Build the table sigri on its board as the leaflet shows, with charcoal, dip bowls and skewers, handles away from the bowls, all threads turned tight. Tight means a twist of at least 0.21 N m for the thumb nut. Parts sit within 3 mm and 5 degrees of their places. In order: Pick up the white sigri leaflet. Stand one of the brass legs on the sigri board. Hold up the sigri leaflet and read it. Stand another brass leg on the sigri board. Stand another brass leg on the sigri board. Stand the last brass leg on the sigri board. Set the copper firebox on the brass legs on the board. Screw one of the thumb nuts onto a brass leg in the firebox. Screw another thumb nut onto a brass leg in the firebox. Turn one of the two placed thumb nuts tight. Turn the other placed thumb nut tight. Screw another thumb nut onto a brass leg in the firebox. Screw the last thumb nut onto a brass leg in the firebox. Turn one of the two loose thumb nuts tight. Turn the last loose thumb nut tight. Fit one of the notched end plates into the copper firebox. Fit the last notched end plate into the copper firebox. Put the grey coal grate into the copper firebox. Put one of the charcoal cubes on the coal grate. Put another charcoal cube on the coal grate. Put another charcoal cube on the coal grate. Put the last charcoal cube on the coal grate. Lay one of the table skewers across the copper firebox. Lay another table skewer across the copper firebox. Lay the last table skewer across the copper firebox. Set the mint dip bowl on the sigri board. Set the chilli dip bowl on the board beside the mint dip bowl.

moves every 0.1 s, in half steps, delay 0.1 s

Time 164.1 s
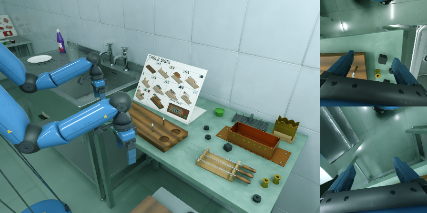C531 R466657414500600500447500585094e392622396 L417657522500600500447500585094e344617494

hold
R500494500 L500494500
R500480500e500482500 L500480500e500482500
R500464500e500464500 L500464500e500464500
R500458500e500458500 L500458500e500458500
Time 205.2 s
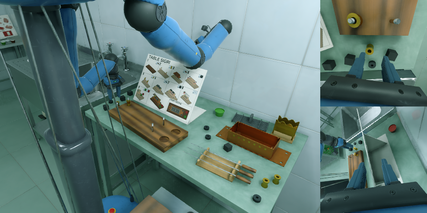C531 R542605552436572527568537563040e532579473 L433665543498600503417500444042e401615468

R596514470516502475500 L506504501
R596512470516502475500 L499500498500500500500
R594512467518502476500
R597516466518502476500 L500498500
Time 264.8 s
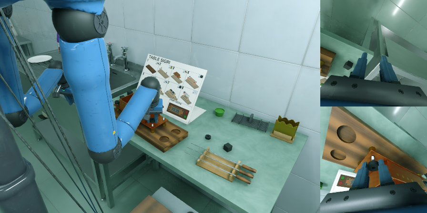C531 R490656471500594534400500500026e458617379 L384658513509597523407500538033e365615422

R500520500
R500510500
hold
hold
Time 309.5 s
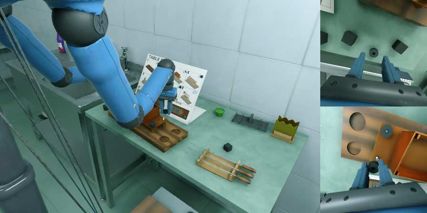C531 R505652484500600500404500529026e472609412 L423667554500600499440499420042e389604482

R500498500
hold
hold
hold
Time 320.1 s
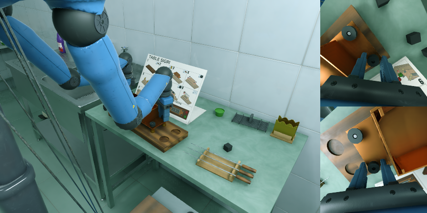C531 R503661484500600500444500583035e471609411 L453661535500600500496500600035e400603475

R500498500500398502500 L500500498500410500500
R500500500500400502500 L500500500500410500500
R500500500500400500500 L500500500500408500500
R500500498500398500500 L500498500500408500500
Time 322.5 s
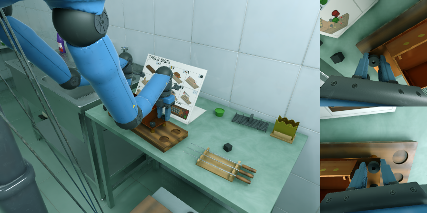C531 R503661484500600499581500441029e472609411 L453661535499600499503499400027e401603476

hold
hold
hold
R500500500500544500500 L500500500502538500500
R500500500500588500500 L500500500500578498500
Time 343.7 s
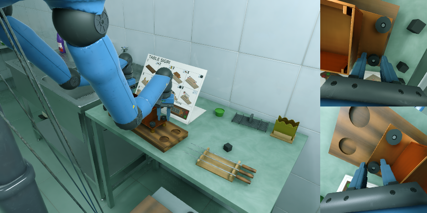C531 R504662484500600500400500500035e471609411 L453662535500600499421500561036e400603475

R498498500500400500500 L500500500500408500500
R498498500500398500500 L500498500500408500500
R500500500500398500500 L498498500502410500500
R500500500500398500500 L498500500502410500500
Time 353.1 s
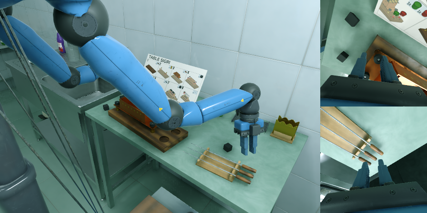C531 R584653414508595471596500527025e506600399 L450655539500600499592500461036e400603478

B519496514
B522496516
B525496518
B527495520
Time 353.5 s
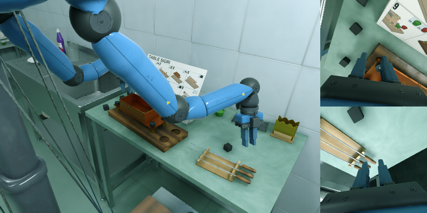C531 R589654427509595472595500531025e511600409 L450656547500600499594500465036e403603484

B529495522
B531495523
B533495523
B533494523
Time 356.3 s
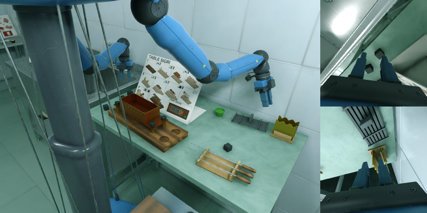C531 R633644487527591469575500566025e547591465 L444656587500600499599500486036e410603515

R577470461494484492500
R570474466494486492500
R556478473495488495500
R530488485
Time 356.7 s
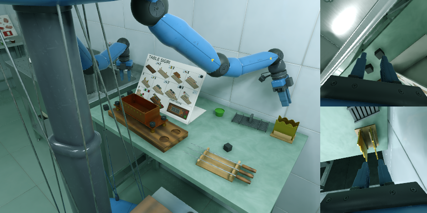C531 R650638478536588468566500575025e556583464 L444656587500600499599500486036e410603515

R509496496499498498500
R500498502
hold
hold
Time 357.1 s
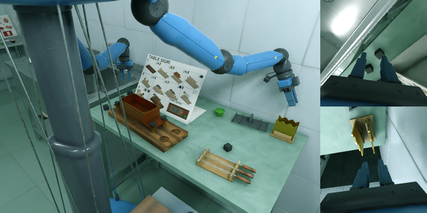C531 R654636476538587468564501577025e558580463 L444656587500600499599500486036e410603515

hold
R500504500 L500504500
R500518500e500518500 L500518500e500518500
R500534500e500538500 L500534500e500536500
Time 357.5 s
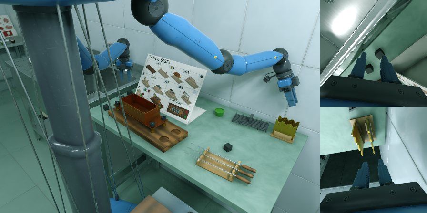C531 R654637476538587468564500577025e558580463 L444656587500600499599500486036e410603515

R500544500e500546500 L500544500e500544500
R500542500e500542500 L500542500e500542500
R500536500e500540500 L500536500e500540500
R500524500e500530500 L500524500e500530500
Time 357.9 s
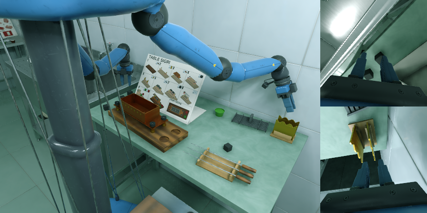C531 R654646476538587468564500577025e558589463 L444665587500600499599500486036e410611515

hold
hold
hold
L499500498
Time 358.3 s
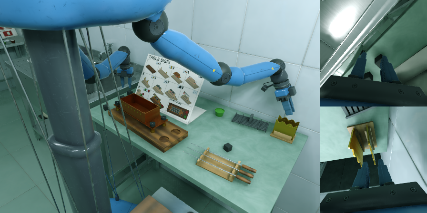C531 R654649476538587468564500577025e558593463 L444668587500600499599500486036e410615515

hold
R500508498
R501528494 L500500500
R502542492
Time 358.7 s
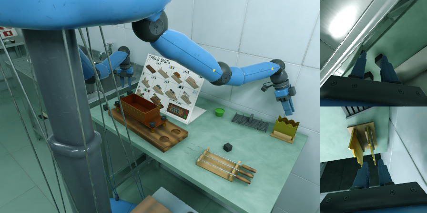C531 R654650476538587468564500577025e558593463 L443668587500600499599500486036e410615515

R501546496
R500538500500498498475
R500520500
R500506500500500500500
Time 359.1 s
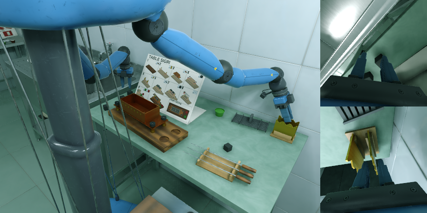C531 R654659475538587468564500577025e560591463 L444668587500600499599500486036e410615515

hold
hold
hold
hold
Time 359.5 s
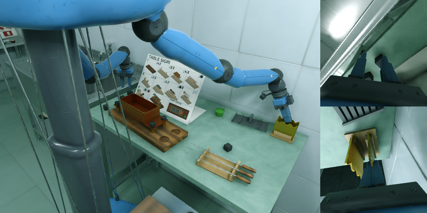C531 R654660475538587468564500577004e560590464 L443668587500600499599500486036e410615515

hold
R500470500
R498440500500498498500
R491436504502492490500
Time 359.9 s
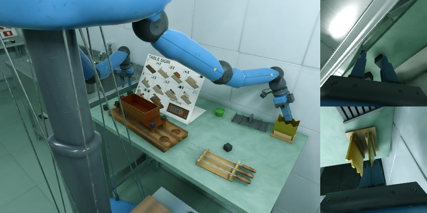C531 R654656476539587468564500577004e559591463 L444668587500600499599500486036e410615515

R481446510504488483500
R459460517502484484500
R428480526500480492500
R406500531500480500500
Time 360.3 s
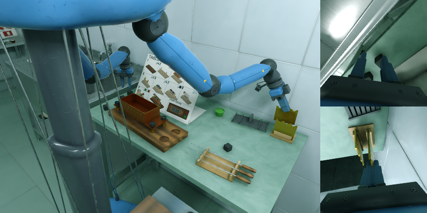C531 R647645479550583475554492584004e548605460 L444668587500600499599500486036e410615515

R399508533499480506500
R399510533496480507500
R402510532497482505500
R400510531497482505500
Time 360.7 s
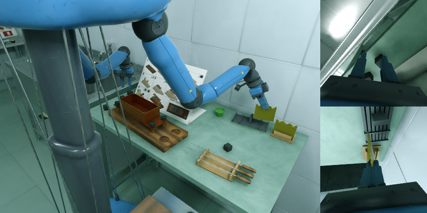C531 R625647486550584482541495591004e531617457 L444668587500600499599500486036e410615515

R399510533496482507500
R406510531496482507500
R417508527497484505500
R442506519497490503500
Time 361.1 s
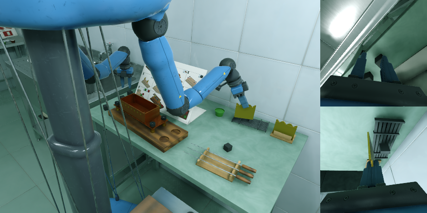C531 R604649493549586487528499596004e517623454 L444668587500600499599500486036e410615515

R475504508
hold
hold
hold
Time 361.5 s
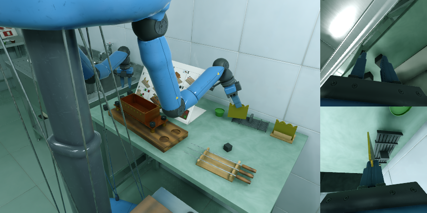C531 R599650495548587487525500597004e513625453 L444668587500600499599500486036e410615515

B496501500
R498496500 B484505501
B469509501
B460512501
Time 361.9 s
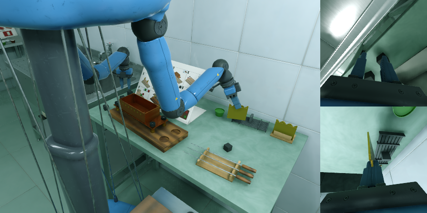C531 R597651492548587487525501597004e511625450 L441669584499600498599501486036e409615513

R489488485502498499500 B458512501
B465510501
B479506500
hold
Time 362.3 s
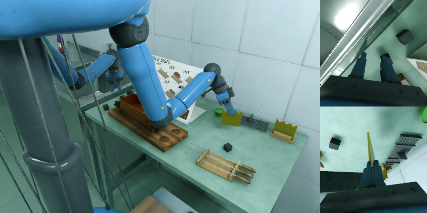C531 R584648475549587489524499597004e500625436 L428667567500600500599500486036e398615498

hold
hold
hold
hold
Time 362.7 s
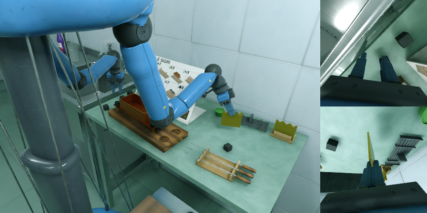C531 R586651478548587488524501597004e499625435 L431669570499600498599500486036e397615497

hold
hold
hold
hold
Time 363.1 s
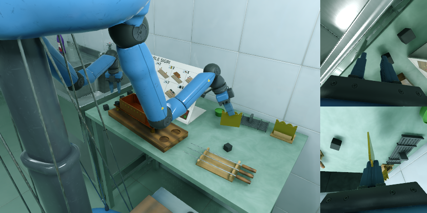C531 R584649476549587489524499597004e499625434 L429668568500600499599500486036e397615497

hold
R498494500 L498494500 B500500500
R495478495e500484500 L497480495e500484500
R497462495e500466500 L497464495e500466500
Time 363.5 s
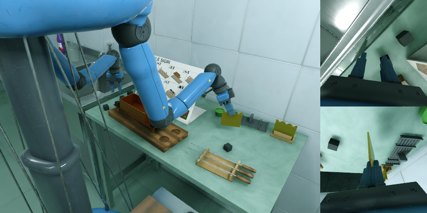C531 R585650477548587488524500597004e499625434 L430668569500600499599500486036e397615497

R499454498e500458500 L499456498e500458500
R500454500e500458500 L500456500e500460500
R501460502e500460500 L501462502e500460500
R500472502e498466500 L500474500e500466500
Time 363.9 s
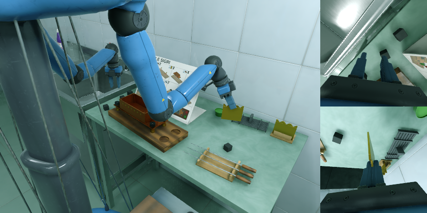C531 R585640476548587488524500597004e499617434 L430658569500600499599500486036e397607497

R498488500
hold
hold
L500498502
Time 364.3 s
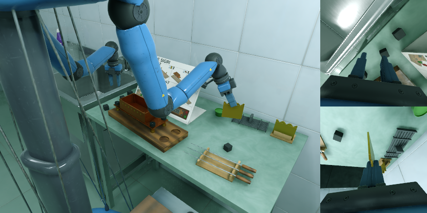C531 R585638477548587488524500597004e499612434 L430656568500600499599500486036e397603497

hold
R493492502500498500500
R474472506500494500500
R447460514500490498500
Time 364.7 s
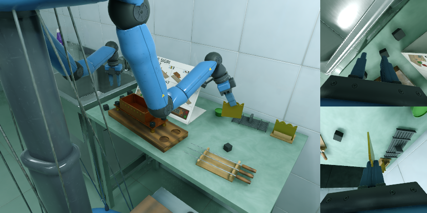C531 R584636477548587489523500597004e499613434 L430656569500600499599500486036e397603497

R420468526500482498500
R402482532500478500500
R395490534500476500500
R394494536500476500500
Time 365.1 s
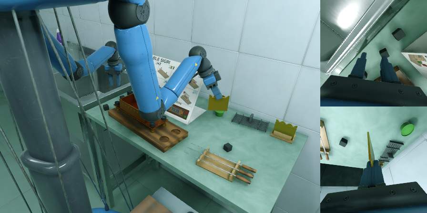C531 R566631483550586496509499600004e491615431 L430656569500600499599500486036e397603497

R396496536500476500500
R396496536500476502500
R394496536500476502500
R394496536500476500500
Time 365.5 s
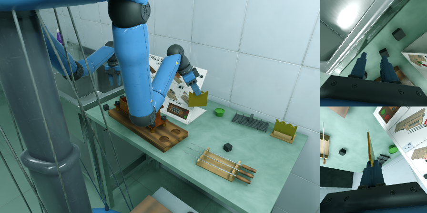C531 R542630491550586505490500600004e483616425 L430656569500600499599500486036e397603497

R394496536500476500500
R394494538500476502500
R394494538500476502500
R394496536500476500500
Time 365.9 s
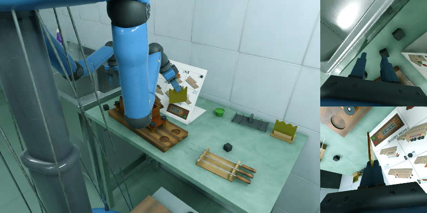C531 R519629499548586514472500596004e479617422 L430656569500600499599500486036e397603497

R394496536500476500500
R394494538500476502500
R392494537500476502500
R392496537500476500500
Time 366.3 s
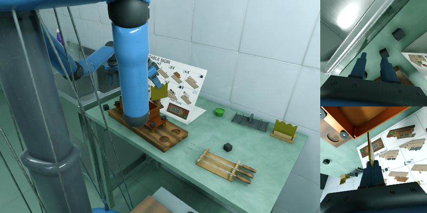C531 R495628507545587522456501590004e477616425 L430656569500600499599500486036e397603497

R393496536500476500500
R393494536500476502500
R392496537500476502500
R399502535502476500500
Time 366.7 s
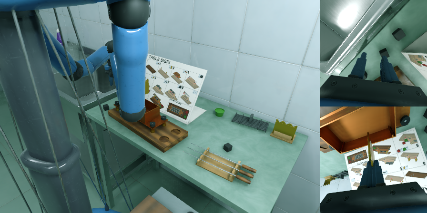C531 R472627515540587529440501580004e473615431 L430656569500600499599500486036e397603497

R415512529502480500500
R438518520500486502500
R469512511
hold
